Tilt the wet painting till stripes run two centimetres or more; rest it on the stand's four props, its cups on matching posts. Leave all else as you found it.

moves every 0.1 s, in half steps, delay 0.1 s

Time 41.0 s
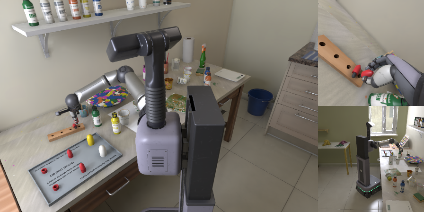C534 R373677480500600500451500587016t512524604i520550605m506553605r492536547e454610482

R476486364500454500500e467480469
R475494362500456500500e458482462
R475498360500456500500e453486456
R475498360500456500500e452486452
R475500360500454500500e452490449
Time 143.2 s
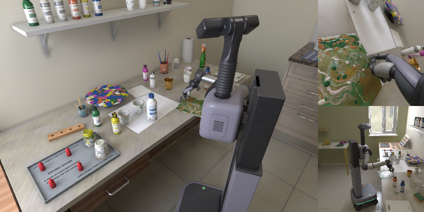C534 R547694551518598495406518528000t528566579i524592602m505533554r492532549e623655510

R509500495500498498500i500499500
hold
R500498498
hold
hold
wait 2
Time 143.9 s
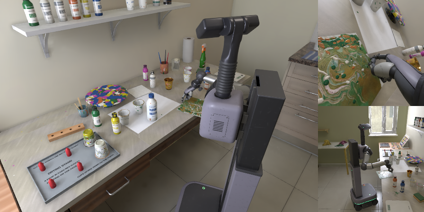C534 R549694551519598495406519527000t528566579i524592602m505533554r492532549e625655508

Ri500501500
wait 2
R496492501
R492480501
R494446501
R498410498e490490518
R486396490
R463404481
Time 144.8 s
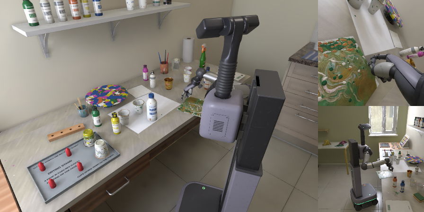C534 R549687551519598495406519527000t528566579i524593602m505533554r492532549e624654510

R429432470
R401462462
R412484467
R444496478
hold
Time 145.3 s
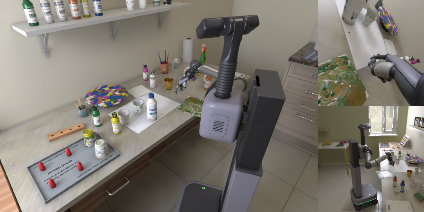C534 R536673546519598495406520527000t528566579i524593602m505533554r492532549e617648521

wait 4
R498500498
hold
hold
R500500498
hold
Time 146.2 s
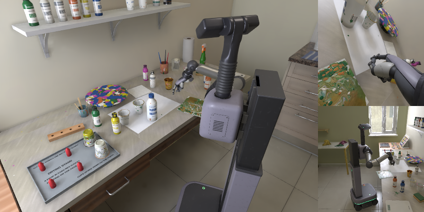C534 R533673544519598495406519527000t528566579i524593602m505533554r492532549e615647522

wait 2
B499500499
B494501492
B486502480
B476503467
B467504456
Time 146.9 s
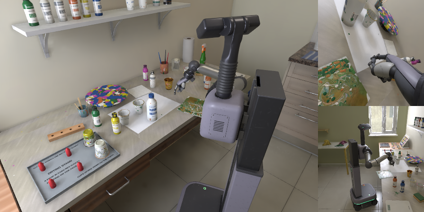C534 R537674544519598495406520529000t528566579i524593602m505533554r492532549e620647520

B459506445
B453508436
B448509429
B444510424
B442510421
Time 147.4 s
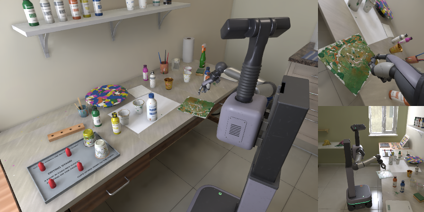C534 R581674538517598491414519548000t528566579i524593602m505533554r492532549e657647497

B442510420
R498498498500500500500 B443510421
B446510424
B449509430
B455507438
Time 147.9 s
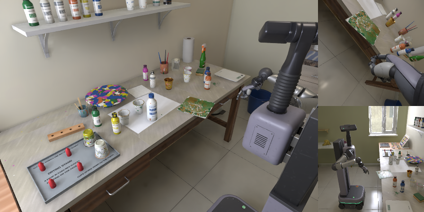C534 R638673514514598487431519570000t528566579i524593602m505533554r492532549e698647454

B461506447
B470505458
B478503469
B487501482
hold
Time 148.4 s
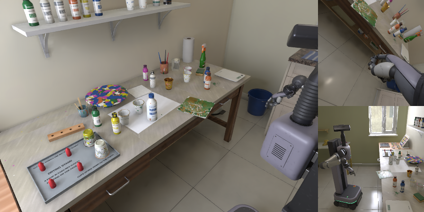C534 R669673491511598485445519581000t528566579i524593602m505533554r492532549e717647421

hold
hold
hold
hold
hold
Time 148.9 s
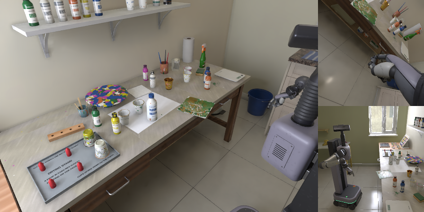C534 R670674490511598484446519582000t528566579i524593602m505533554r492532549e719647419

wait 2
Rt500497505i499499501m500500502
Rt498480519i497498501m500499514r500498508
Rt493455527i495497502m499517541r499503533
Rt488436520i495497502m499541548r498530550
Rt488446507m499551534r498553542
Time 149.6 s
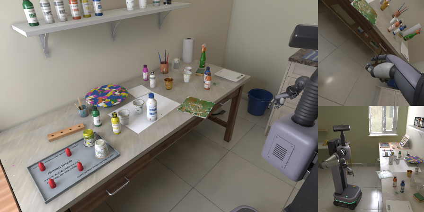C534 R670674490511598484446519582002t526548597i521591603m505533572r491528561e719647419

Rt490463497r499554520
Rt495483496m500522500
Rm500511499r500515498
hold
R492498501502494498500t500508501i499492501m500493500r500496499
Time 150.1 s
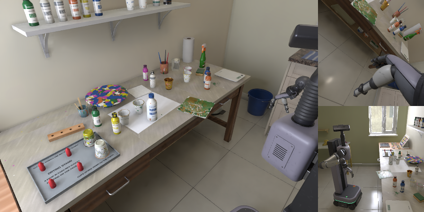C534 R670674490511598484446519582081t513491604i518589604m504587606r490588603e719647419

R475492506509476493500t500516501i499486501m500489500r500488500
R455488511516456487500i500486501m500489500r500488500
R444484516522442485500t500511500i500489500m500489500r500488500
R440484517524436482500t500512500i500489500m500488500r500488500
R440482517526434482500t500506500i500490500m500488500r500488500
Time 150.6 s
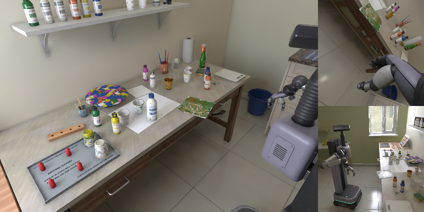C534 R665672492519598494432517571056t513506605i518573606m504576606r490576602e718645423

R440484515526434482500t500506500i500496500m500495500r500495500
R440488515528436482500t500503500i500496500m500494500r500495500
R440490515528438482500t500503500
R440492515528438482500t500505499i500495499m500497499
R442494515530438481500t499500500i500499500m500499500
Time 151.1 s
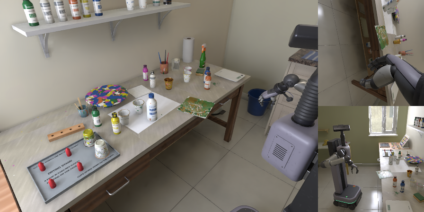C534 R653669496527593524408518536036t513515605i517563606m504563606r490564602e717640432

R442496515530438481500t500501500
R444498516532438481500
R444500516532438481500
R444502516534440481500
R444504516534440481500
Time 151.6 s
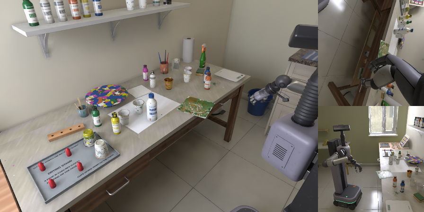C534 R641668501522581554404527498033t513516605i517562606m504562606r490563602e714636439

R444504516534442481500
R446506516535442479500
R446508516537442478500
R446512516538442480500
R446514518538442480500
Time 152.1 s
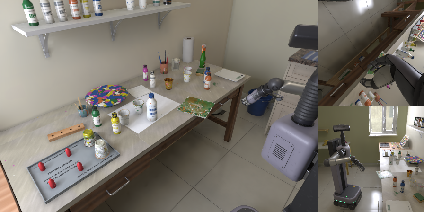C534 R630669505504562578417546468033t513516605i517562606m504562606r490563602e711632445

R448514518538444480500
R448516520539444480500
R446518520541444480500
R446520520541446480500
R446522520543446479500
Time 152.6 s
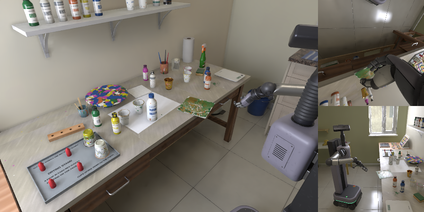C534 R618671510476540589442567454033t513516605i517562606m504562606r490563602e706629452

R448522520543446479500
R449524522543446479500
R449526522543448479500
R447538524545450479500
R447550524547450479500
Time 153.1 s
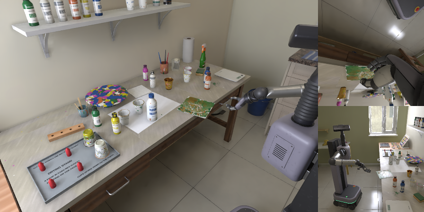C534 R606676514447519583470587461033t513516605i517562606m504562606r490563602e700627459

R447560524548450481500
R447566524548450481500
R447568522548452481500
R450562520544456481500
R466542513528470488500
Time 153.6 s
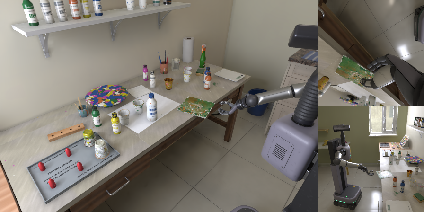C534 R594687519422503562494599488033t513516605i517562606m504562606r490563602e689628467

hold
hold
R500500498
hold
hold
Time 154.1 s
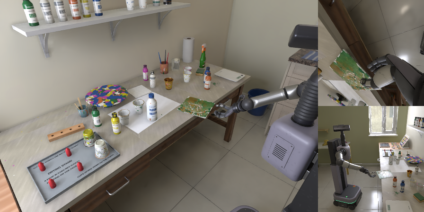C534 R590693521414500552500600500033t513516605i517562606m504562606r490563602e684631470

R496510501
R488528502500498500500t500502500i500497500m500498500r500498500e490530503
R477534507t500505500i500494500m500494500r500495500e483538507
R468528515r500495500e473538510
R462514520t500506499i500496499m500498499r500496500
